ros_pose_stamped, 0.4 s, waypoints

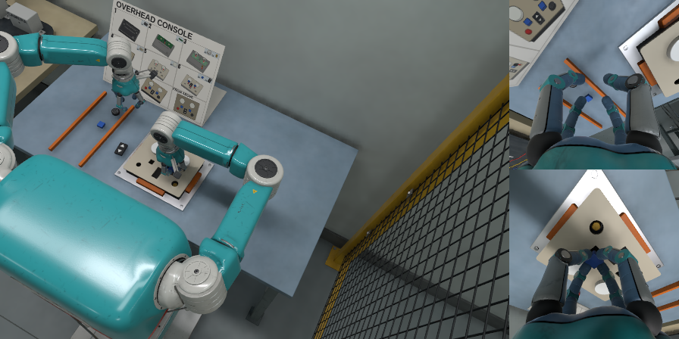R 363 17 70, 0 0 -100, -3 100 0, 16, tips 0 -14 122, 14 0 123, 0 15 122, -15 0 122. L 484 256 108, -1 1 -100, 6 -100 -1, 40, tips 0 27 123, 26 0 123, 0 -27 123, -26 0 123. Base. Camera -126 -381 1166, 49 14 -86, 45 -88 12
right_pose: {position: {x: 0.3630, y: 0.0174, z: 0.0704}, orientation: {x: -0.013, y: 1.000, z: 0.000, w: 0.001}}
right_gripper: {position: 0.0156}
right_thumb: {thumb_x: 0.0000, thumb_y: -0.0138, thumb_z: 0.1225}
right_index: {index_x: 0.0139, index_y: 0.0000, index_z: 0.1227}
right_middle: {middle_x: 0.0000, middle_y: 0.0152, middle_z: 0.1225}
right_ring: {ring_x: -0.0150, ring_y: 0.0000, ring_z: 0.1223}
left_pose: {position: {x: 0.4837, y: 0.2555, z: 0.1081}, orientation: {x: -1.000, y: -0.030, z: 0.005, w: 0.006}}
left_gripper: {position: 0.0399}
left_thumb: {thumb_x: 0.0000, thumb_y: 0.0266, thumb_z: 0.1228}
left_index: {index_x: 0.0262, index_y: 0.0000, index_z: 0.1228}
left_middle: {middle_x: 0.0000, middle_y: -0.0267, middle_z: 0.1231}
left_ring: {ring_x: -0.0263, ring_y: 0.0000, ring_z: 0.1232}
base: {forward: 0.0000, left: 0.0000, turn_left: 0.000}

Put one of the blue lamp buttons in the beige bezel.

right_pose: {position: {x: 0.3623, y: 0.0190, z: 0.0632}, orientation: {x: 0.002, y: 1.000, z: 0.001, w: -0.003}}
right_gripper: {position: 0.0011}
right_thumb: {thumb_x: 0.0000, thumb_y: -0.0018, thumb_z: 0.1160}
right_index: {index_x: -0.0047, index_y: 0.0000, index_z: 0.1118}
right_middle: {middle_x: 0.0000, middle_y: -0.0027, middle_z: 0.1125}
right_ring: {ring_x: 0.0028, ring_y: 0.0000, ring_z: 0.1124}
left_pose: {position: {x: 0.4836, y: 0.2555, z: 0.1081}, orientation: {x: -1.000, y: -0.030, z: 0.005, w: 0.006}}
left_thumb: {thumb_x: 0.0000, thumb_y: 0.0267, thumb_z: 0.1227}
left_index: {index_x: 0.0263, index_y: 0.0000, index_z: 0.1228}
left_middle: {middle_x: 0.0000, middle_y: -0.0268, middle_z: 0.1231}
left_ring: {ring_x: -0.0264, ring_y: 0.0000, ring_z: 0.1232}
